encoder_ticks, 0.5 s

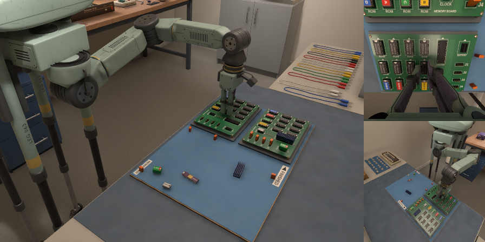R joints -82 106 84 97 73 94 -6, 662 272 51, 0 0 -100, -17 -99 0, 15. Torso joints 592. Base. Camera 877 -584 585, -35 75 -56, 90 43 1
1114,3259,3007,3146,2880,3113,1978,15,592,0,0,2048

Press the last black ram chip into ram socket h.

1117,3249,3022,3149,2890,3103,1976,0,591,0,0,2048
